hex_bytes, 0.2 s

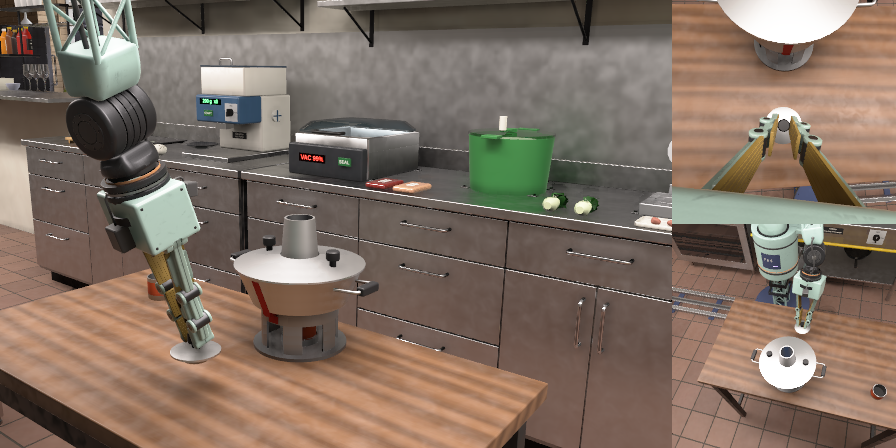R -214 393 946, 23 95 22, 68 0 -73, 22. Camera 494, 0 23 97, 100 -1 0

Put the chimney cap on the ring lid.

8907F76C28188097CAF48
